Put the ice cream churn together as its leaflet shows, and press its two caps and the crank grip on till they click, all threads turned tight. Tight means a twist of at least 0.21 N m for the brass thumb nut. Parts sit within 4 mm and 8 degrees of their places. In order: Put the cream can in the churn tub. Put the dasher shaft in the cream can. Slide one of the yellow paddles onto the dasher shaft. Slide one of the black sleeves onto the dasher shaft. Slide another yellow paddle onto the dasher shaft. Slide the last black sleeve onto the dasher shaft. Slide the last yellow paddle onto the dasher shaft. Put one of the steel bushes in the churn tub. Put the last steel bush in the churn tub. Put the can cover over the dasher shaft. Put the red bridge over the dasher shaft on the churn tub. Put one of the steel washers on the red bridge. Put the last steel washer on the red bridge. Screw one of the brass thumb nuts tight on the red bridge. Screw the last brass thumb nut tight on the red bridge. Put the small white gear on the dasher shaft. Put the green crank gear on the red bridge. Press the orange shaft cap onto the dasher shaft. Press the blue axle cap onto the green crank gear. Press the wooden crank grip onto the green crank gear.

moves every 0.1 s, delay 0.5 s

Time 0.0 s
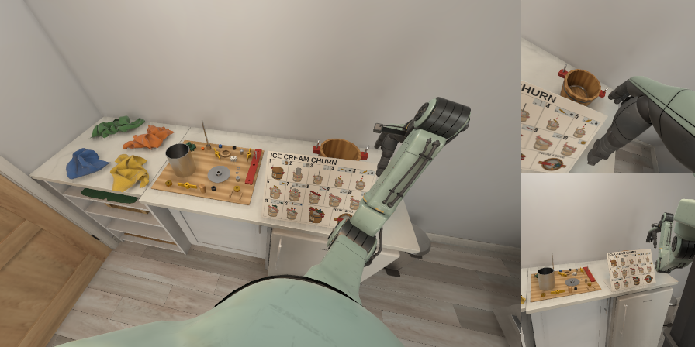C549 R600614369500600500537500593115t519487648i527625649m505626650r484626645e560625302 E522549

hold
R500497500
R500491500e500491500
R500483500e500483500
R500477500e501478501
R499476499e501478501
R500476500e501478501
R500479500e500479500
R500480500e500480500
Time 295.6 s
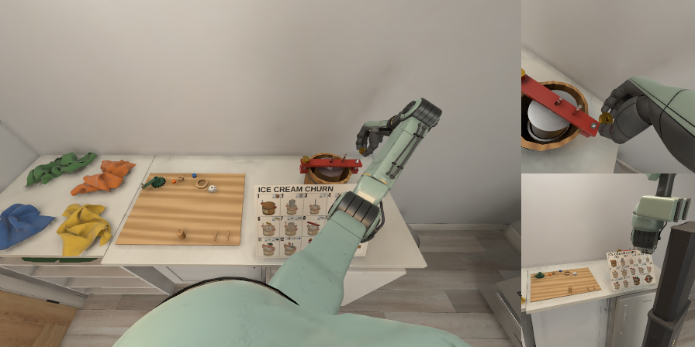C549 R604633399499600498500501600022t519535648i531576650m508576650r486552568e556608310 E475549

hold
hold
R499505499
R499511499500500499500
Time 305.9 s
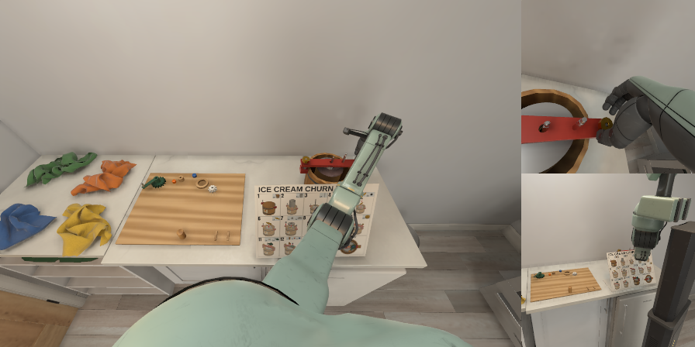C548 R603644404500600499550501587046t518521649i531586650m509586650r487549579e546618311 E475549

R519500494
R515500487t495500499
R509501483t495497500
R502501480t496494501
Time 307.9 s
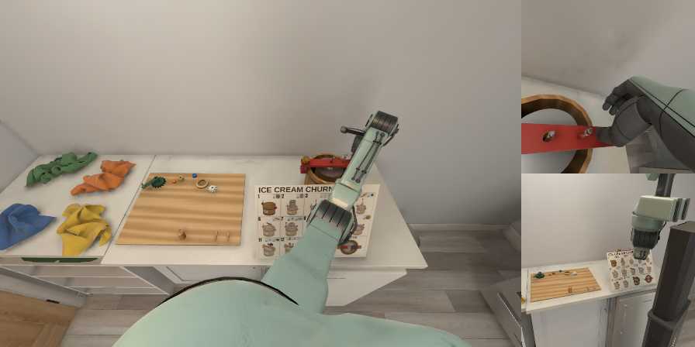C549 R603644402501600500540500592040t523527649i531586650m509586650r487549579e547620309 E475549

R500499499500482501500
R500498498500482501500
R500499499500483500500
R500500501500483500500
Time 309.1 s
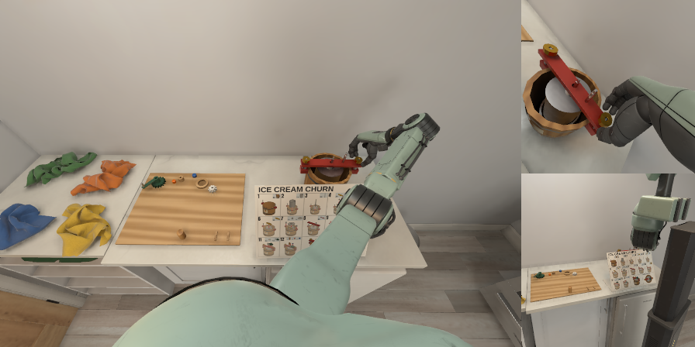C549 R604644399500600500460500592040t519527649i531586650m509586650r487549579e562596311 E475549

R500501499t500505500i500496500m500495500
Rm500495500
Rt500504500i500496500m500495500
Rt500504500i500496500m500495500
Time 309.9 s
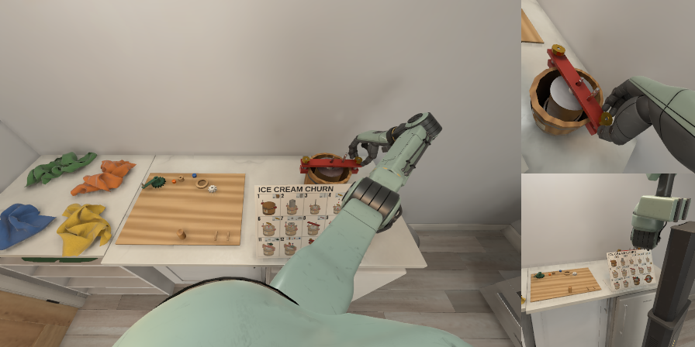C549 R604644399500600500457500590030t520532649i531581650m509580650r487549579e562594311 E475549

Rt501518496i499495498m499493497r500500497
Rt502525493i498491497m499489496
Rt502519495i499492498m500491497r500500496
R499499501500501500500m500490497r500500497
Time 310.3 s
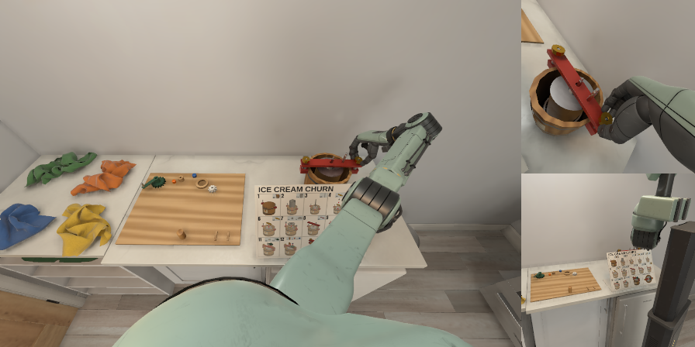C549 R604644399500600500457500590026t519532649i531577651m509577650r487549579e563594311 E475549

R499499501500505500500r500500497
R499498500500509500500r500500497
R499498500500515500500t503521493i498491497m499489495r500501497
R499498500500520500500t503519495m499490496r500501497
R499498500500521499500t503519494r500501497
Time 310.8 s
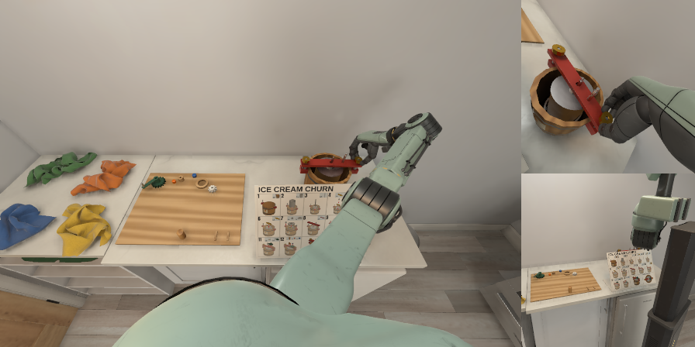C549 R604644399500600500457500591022t519536648i531577650m508576650r487549575e562595311 E475549

R499498500500521499500t503522493i499490497m500489496r500501497
R500498500500522500500t504525492i499489497m500488495r500501498
R500498500500522500500t504526491m499487494r500502499
R499498500500521500500
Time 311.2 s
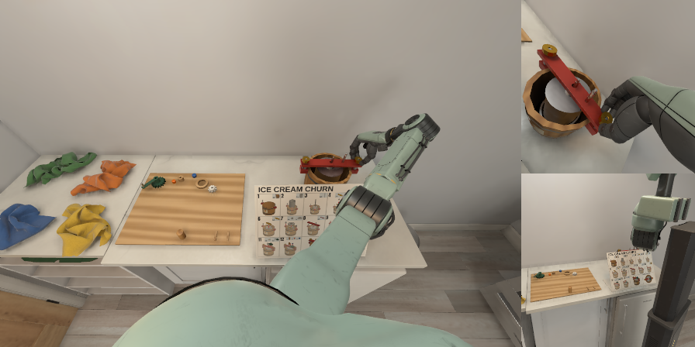C549 R603644399500600500474500597022t519535648i531577650m508576650r487549571e558606309 E475549

R499498500500521500500
R500498501500522499500
R499498501500522499500
R499498500500521499500
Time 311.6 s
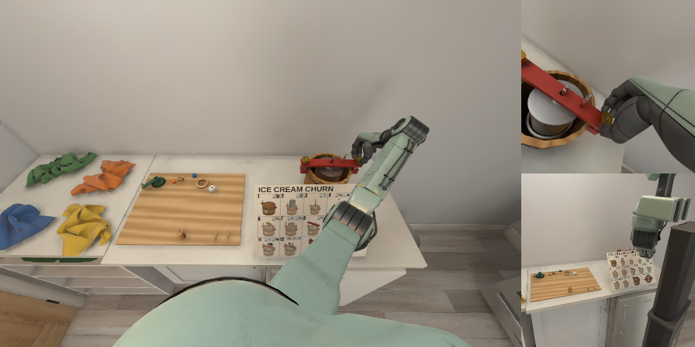C549 R604644399500600500507500600022t519536648i531577650m508576650r487551568e553616307 E475549

R500498501500521500500
R500498501500522500500t507525492i497489496
R500498500499522499500
R500498500499520499500
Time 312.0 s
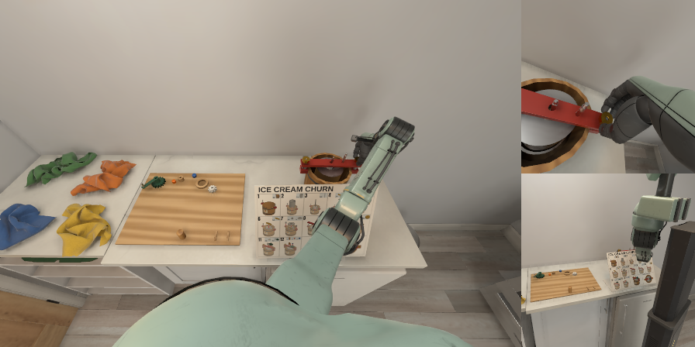C549 R603644399500600500538500592021t517536648i531576650m507576650r487552568e547622307 E475549

R500498500500519499500t509526492m500487495
R500498500500516500500
R500498500499512500500
hold
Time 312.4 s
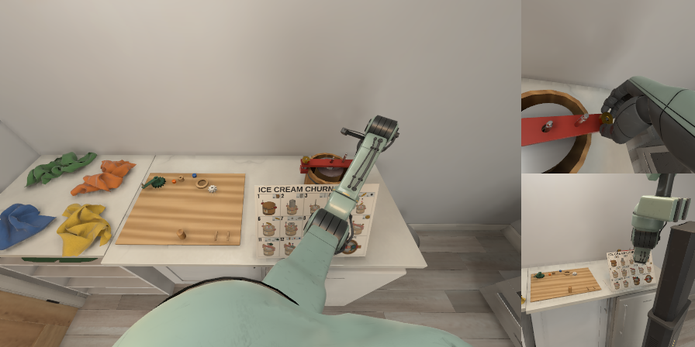C549 R603644399499600501566500575021t516536648i531576649m507576650r487552568e542623309 E475549

R500498500500502500500
R500498499t511527491
hold
R500498499500502500500t512529490i498488497m499485494
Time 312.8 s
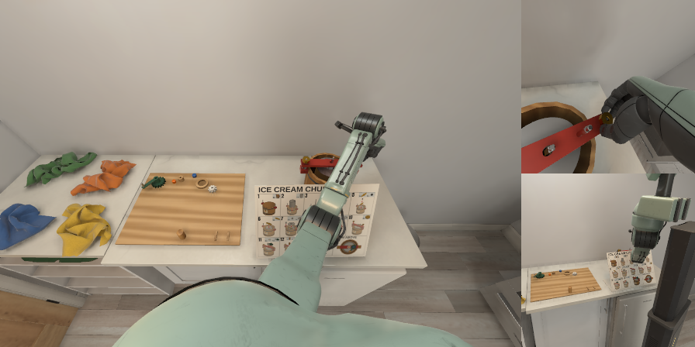C549 R603644399500600500583500556022t516535648i530576649m508577650r487552568e539622312 E475549

R500498499500505500500t512531489i498488496m499484493
R500498500500509499500
R500498500500512500500i498487495
R500498500500514500500
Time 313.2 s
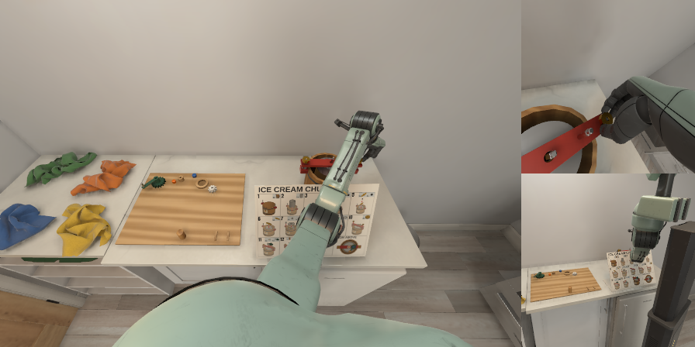C549 R603644399500600500584500554022t516535648i530576649m508577650r487552568e539622312 E475549

R500498500500513500500t513532488
R500498499500512500500
R500498499500510500500
R500498499500507500500
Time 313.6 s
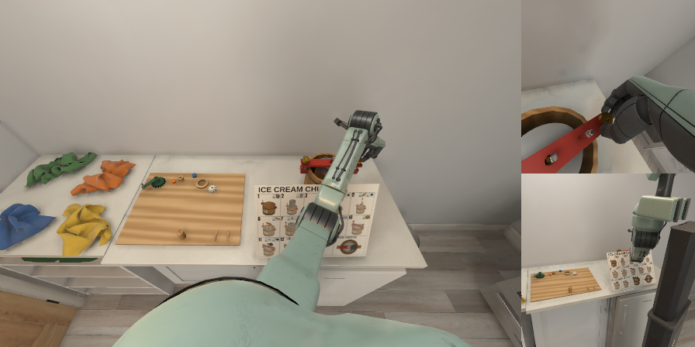C549 R603644399500600500588500547022t516535648i530575649m508576650r487552568e538621313 E475549

hold
hold
Rt511524492i498491497m499487495
R500497499t504508498i499497499m500496498
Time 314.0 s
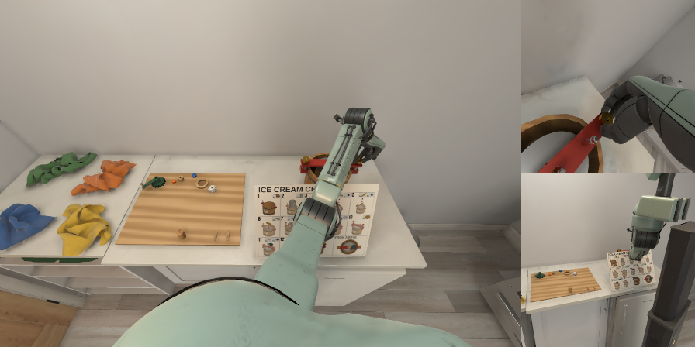C549 R603644399500600500595500531021t516535648i531575649m508577650r487552568e537619316 E475549

Rt500499500i500501500m500501500
hold
Ri500501500m500501500
R499497500499501500500t501500500m500501500
R499488500t500498500i500503500m500503500
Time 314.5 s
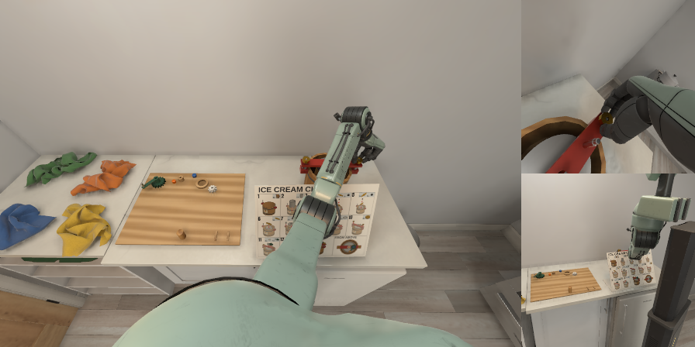C549 R603644399500600500596500527023t516535648i531576649m508577650r487552568e537619316 E475549

R498476500t502493500i500507500m500506500r500498503
R494462500t502491500i500511501m500508500r500499506
R488453499500499500500t503491500i500512501m500510500r500499506
R474459499500498500500t502494500i500508500r500499506
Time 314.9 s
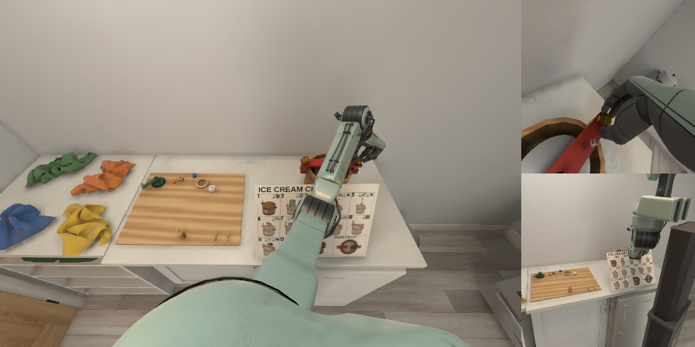C549 R603643399500600500597500526027t515533649i531578649m508579650r487552568e537618317 E475549

R460472499500497500500i500503500r500498505
R450489499499497500500r500498504
R446503499499496501500r500499503
R446511498499496501500
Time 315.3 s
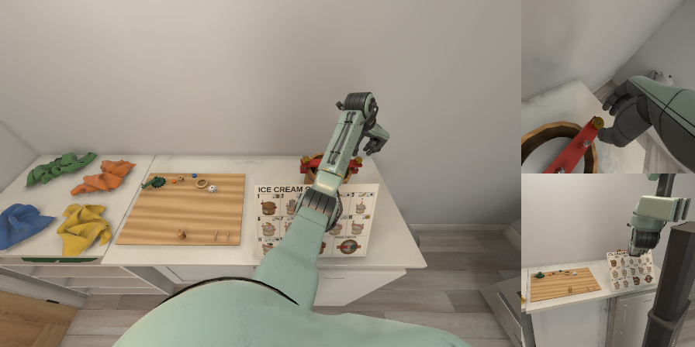C549 R601628399500600500596500526045t518524649i531589650m508588650r487551573e537612320 E475549

R447514498499496501500
R447515498499496500500
R446515498499497500500
R446515499499497501500
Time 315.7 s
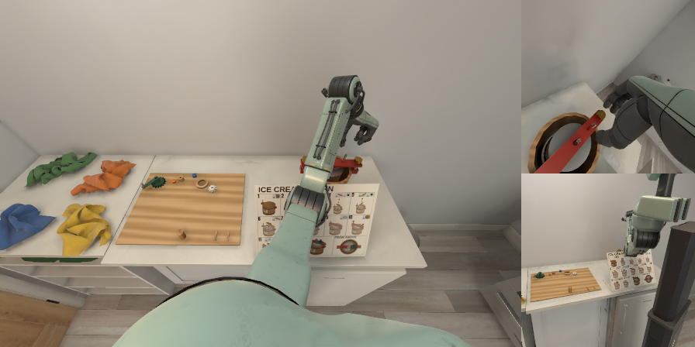C549 R581621398501600501595499531052t519521649i531592650m508592650r487548579e528617322 E475549

R446515499499496501500
R447515498499496501500
R447514498499496501500
R447514499499496501500
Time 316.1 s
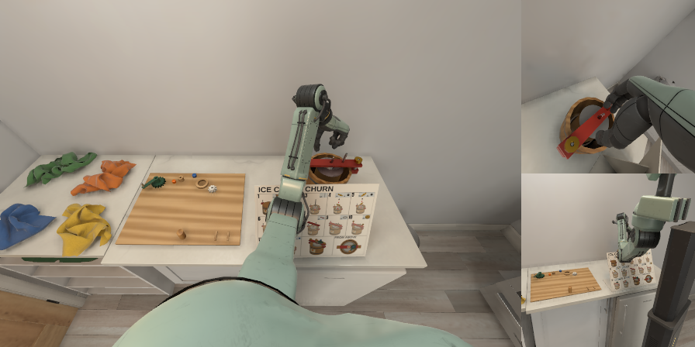C549 R558627398501600501593499536052t519521649i531592650m508592650r487548580e515626319 E475549

R447514499500497500500
R447514498500497500500
R447513498500496501500
R448513499499496501500
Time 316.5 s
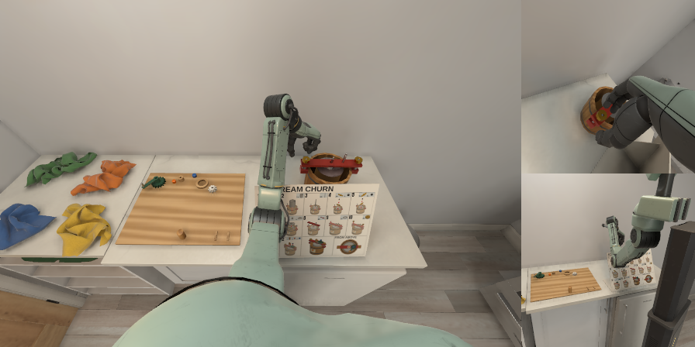C549 R534633397500600500591500541052t519521649i531592650m508592650r487548580e502632316 E475549

R447513499499496500500
R447513499500496500500
R447514498500496501500
R448514498500497501500
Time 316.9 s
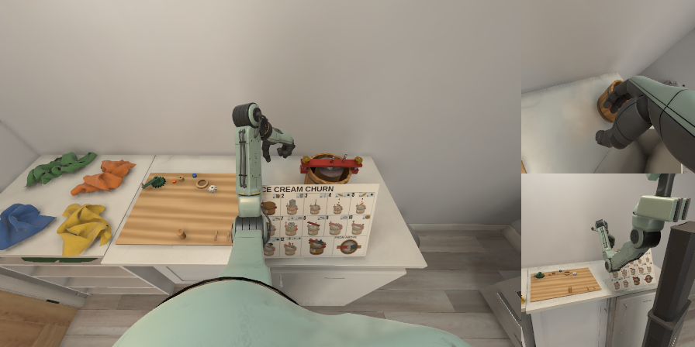C549 R511639396500600501589499546052t519521649i531592650m508592650r487548580e490637312 E475549

R448513498500497501500
R447513499500496501500
R448513499500496500500
R449516499500496500500
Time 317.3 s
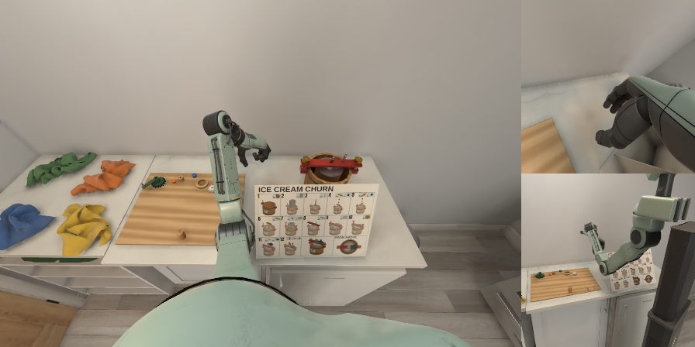C549 R487645396501600500586500551052t519521649i531592650m508592650r487548580e479638309 E475549

R451521498500496501500
R458530499500497501500
R466538499500498501500
R479542499
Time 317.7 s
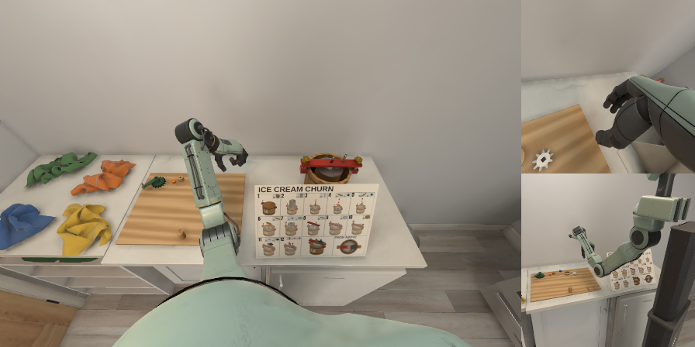C549 R464651395501600500583499556052t519521649i531592650m508592650r487548580e469637306 E475549

R490540500501499501500
R497531500
R500519500
R501509500
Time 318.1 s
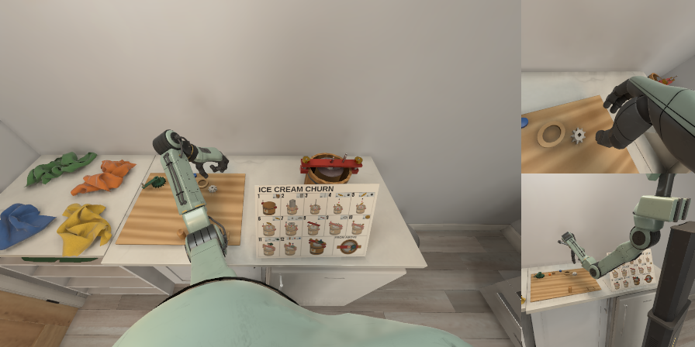C549 R445664394501600499581500559052t519521649i531592650m508592650r487548580e462637303 E475549

R501503500500500500500
hold
hold
hold
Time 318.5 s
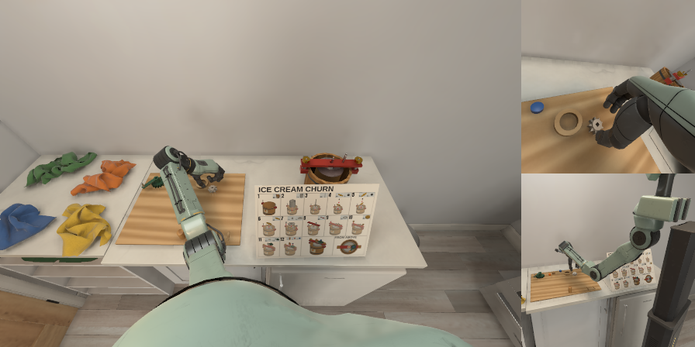C549 R442677394500600500580500560052t519521649i531592650m508592650r487548580e462640300 E475549

R500506500
R500513500
R500517500
R501517500
R501514500
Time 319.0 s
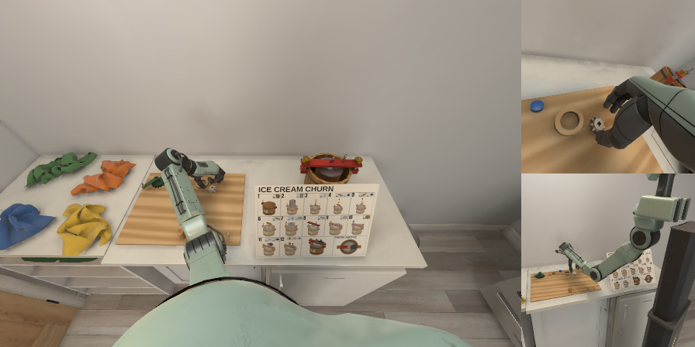C549 R443678394500600500580500560052t519521649i531592650m508592650r487548580e462640300 E475549

R500510499
R500505500
hold
R500500500
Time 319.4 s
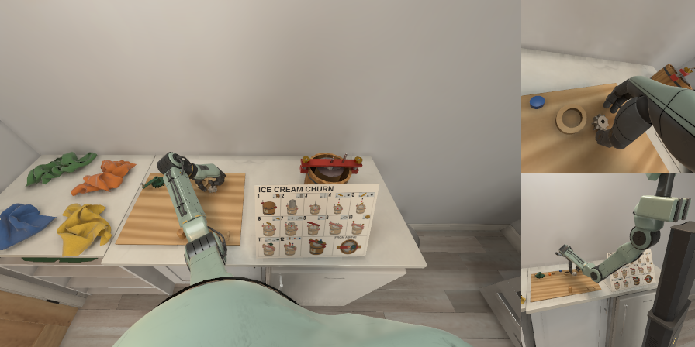C549 R443685394500600500580500560052t519521649i531592650m508592650r487548580e463641299 E475549

hold
Rt500502500i500498500m500497500
R500500500t500505500i500494500m500494500
R500501500
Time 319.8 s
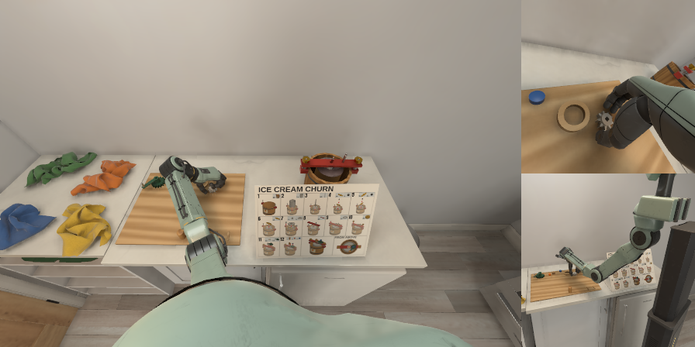C549 R443688394500600500580500560052t519521649i531592650m508592650r487548580e463641298 E475549

Rt500505500i500494500m500494500
Rt500504500i500494500m500494500
Rt500504500i500494500m500494500
Rt500504500i500494500m500494500
Rt500505500i500494500m500494500
Rt500503499i500498499m500498499
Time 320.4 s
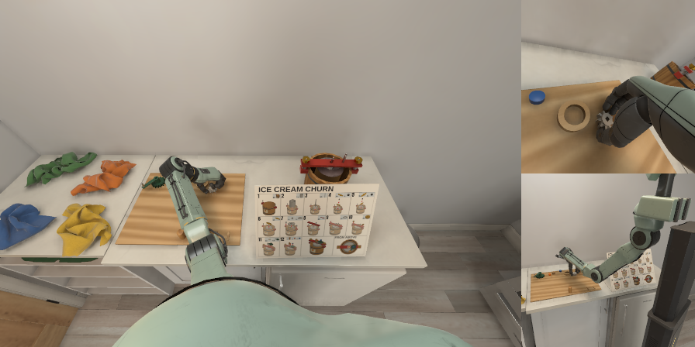C549 R443688394500600500580500560041t519526649i531586650m508585650r487548580e463641298 E475549

Rt501510498i499497499m500497498r500500497
Rt502516496i499494498m500494497r500500496
Rt501516496i499493498m500493497
Rt501516497i499491498m500492497r500500496
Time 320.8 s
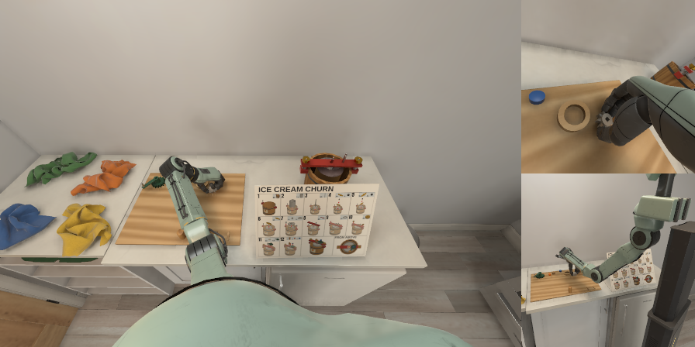C549 R443688394500600500580500560032t519528649i531579651m508579651r487548580e463641298 E475549

hold
Rr500500497
R500498500t501516496r500501497
R500491500500499500500
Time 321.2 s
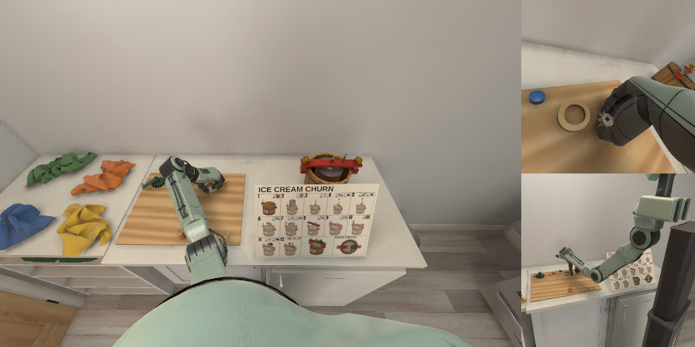C549 R443688394500600500580500560030t520530648i531579650m508579650r487548576e463641298 E475549

R500484500500497500500r500501497
R501485501500492500500
R502491502500486500500r500501498
R503496502500482500500
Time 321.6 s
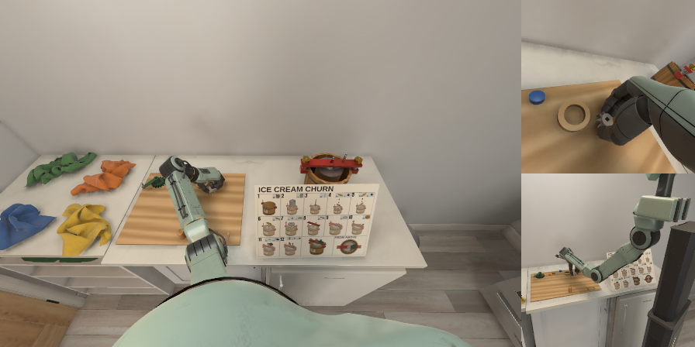C549 R443688394500600500580500560029t519530649i531579650m509578650r487549572e463641298 E475549

R502498501500482500500r500502499
R502499502500482500500
R502500502500482500500
R502500502500482501500
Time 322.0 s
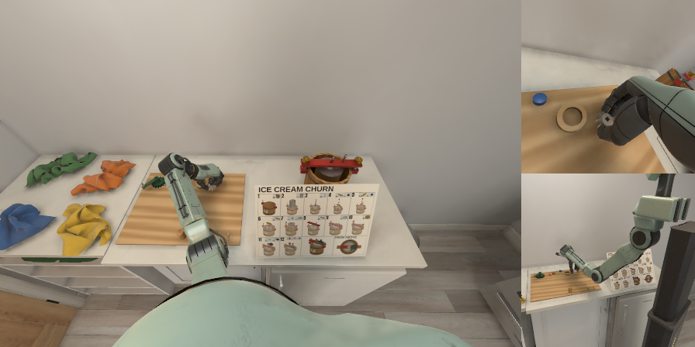C549 R443682395500600500572500569029t519530649i531579650m509578650r487550569e465643297 E475549

R502500502501482501500
R503500502501482500500
R502499502500482500500
R502499502500482501500
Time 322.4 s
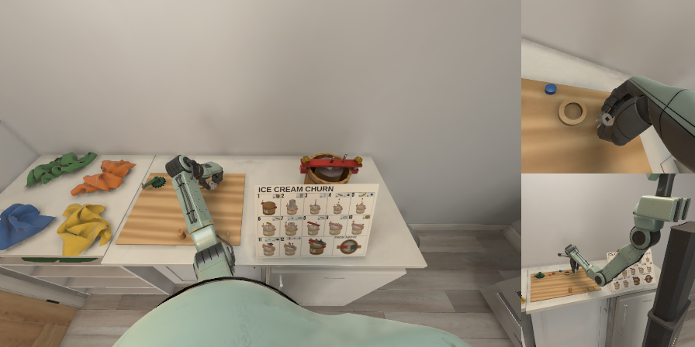C549 R444681396501600500550500587029t519530649i531579650m509578650r487552568e469647293 E475549

R502500502500482501500
R503500502500482500500
R502499502500482500500
R502499502500482501500
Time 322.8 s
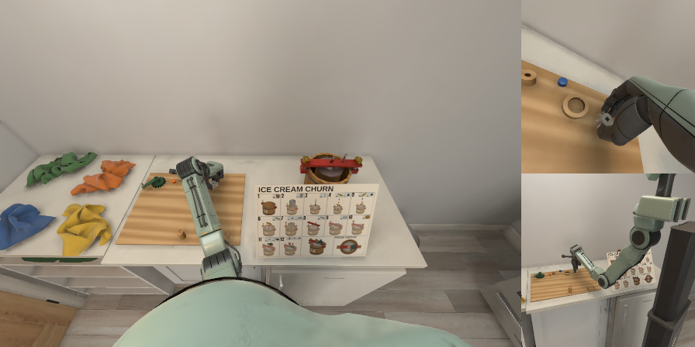C549 R445681397501600500524500597029t519530649i531579650m509578650r487552568e474650291 E475549

R502499502500482501500
R503500502500483500500
R503500502500483500500
R502499502500482501500
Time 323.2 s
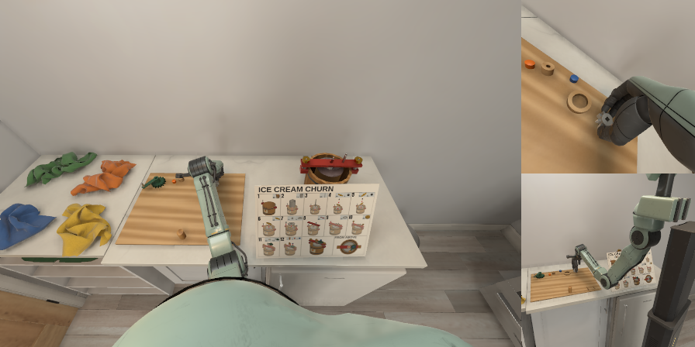C549 R446681398501600500496500600029t519530649i531579650m509578650r487552568e478651291 E475549

R502499502500482501500
R502501502500482500500
R502504502500483500500t502516497m499492498
R501508501500488500500
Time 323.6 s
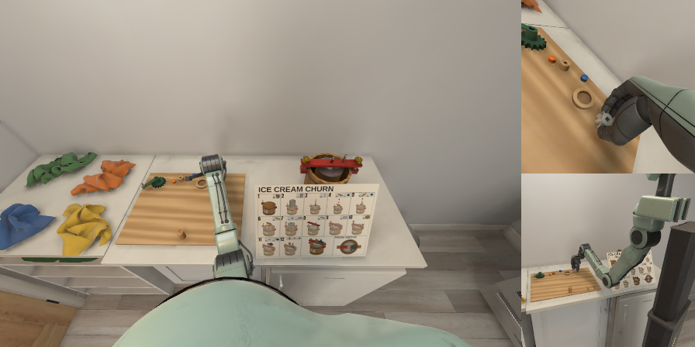C549 R447681398501600500469500595029t519530649i531579650m509578650r487552568e482651292 E475549

R501511500500494501500
R500508500
hold
R500499500
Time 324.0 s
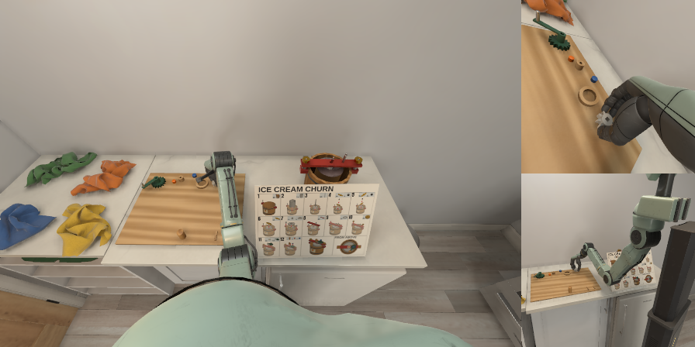C549 R447682399501600500444500583029t519530649i531579650m509578650r487552568e484649296 E475549

hold
hold
R500503500
R500506500
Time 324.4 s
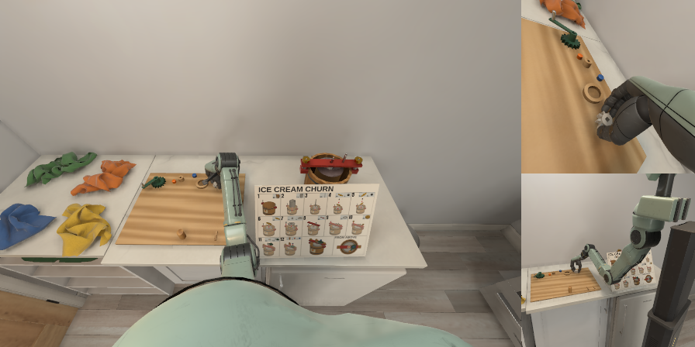C549 R448685399500600500440500580029t520530649i531579650m508578650r487552568e485649296 E475549

R500507500
R500507500
hold
hold
hold
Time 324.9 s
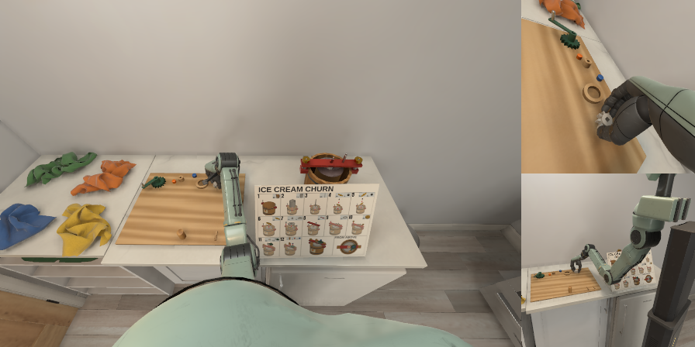C549 R448686399500600500440500580029t520530649i531579650m508578650r487552568e485649296 E475549

Rt501512497i499494498m499494498
R500499500t500504499i500498499m500498499
Rt500499500i500501500m500501500
hold
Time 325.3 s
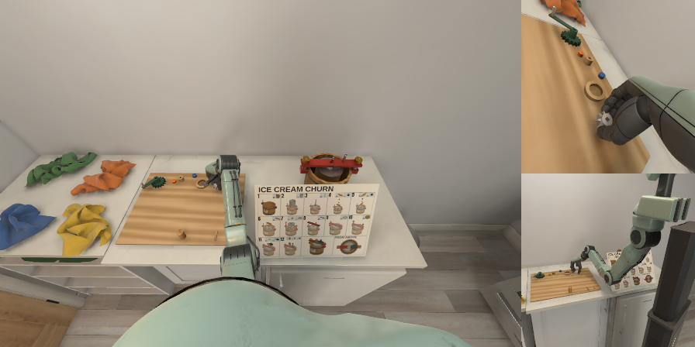C549 R448688400500600500440500580029t520530649i531579650m508578650r487552568e485649296 E475549

Ri500501500m500501500
R500498500t500499500i500501500m500501500
R500489500t500497500i500503500m500503500
R500479500500502500500t500494500i500506500m500508500r500499503
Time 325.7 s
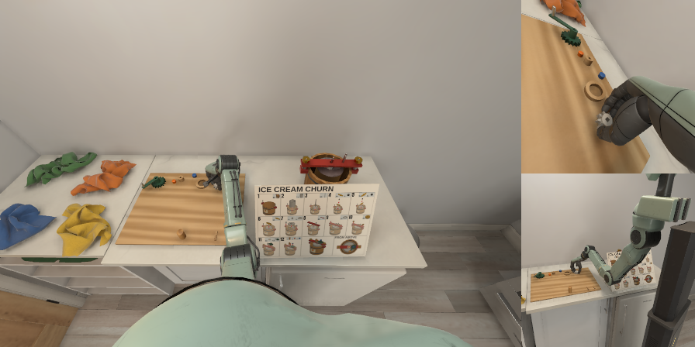C549 R448688399500600500440500580032t519528649i531580650m508579651r487552568e485649296 E475549

R500476500500508500500t500492500i500509500m500510500r500499506
R500479500499514500500i500508500m500508500r500499506
R500486499499517499500t500498499m500504499r500499506
R500491500500518499500r500498505
R500496500500518500500t500501500r500498504
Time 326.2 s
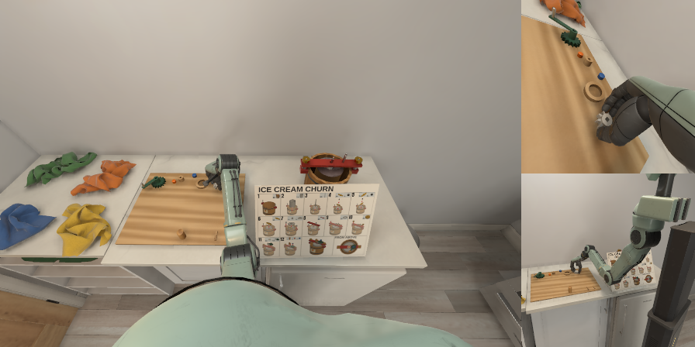C549 R448684400500600501440499580037t519526649i531583650m508582651r487552568e485649296 E475549

R500497500500518500500r500499503
R500498500500518499500
R500498500500518499500
R500498500500518500500
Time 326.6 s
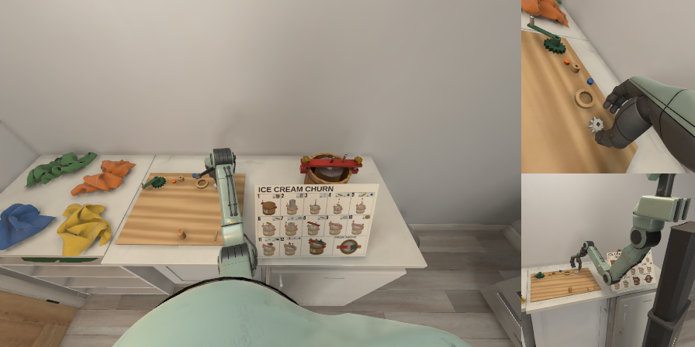C549 R448676399500600500459500591052t519520649i531592650m508591650r487550576e483649295 E475549

R499497500500518500500
R500497500500519499500
R500498500500519499500
R499498500500518500500
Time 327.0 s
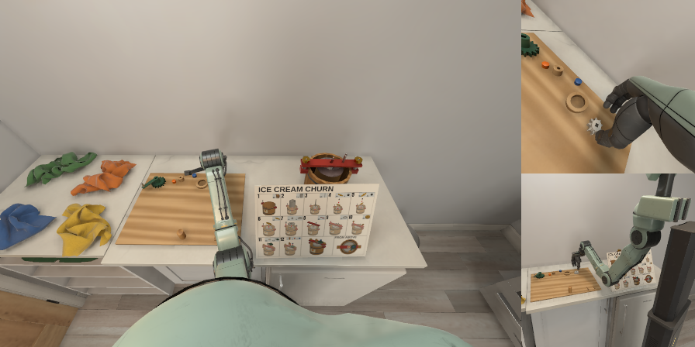C549 R448675399500600500486500599052t519521649i531592650m508591650r487548580e479649294 E475549

R500497500500518500500
R500497500500518499500
R500497500500518499500
R500497500500518500500
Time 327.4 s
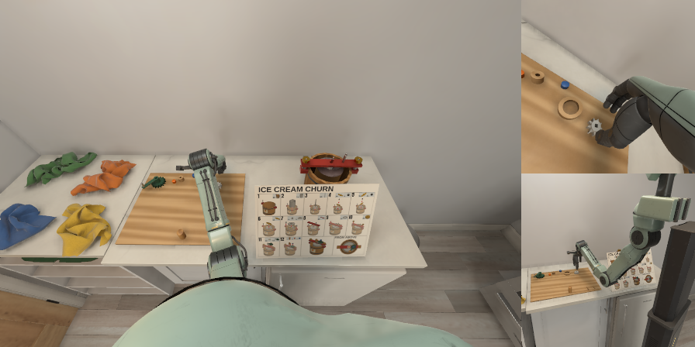C549 R448674399500600500515500599052t519521649i531592650m508591650r487548580e475648294 E475549

R500499500499518500500
R500503500499517499500
R500507500500515499500
R499511500500509500500
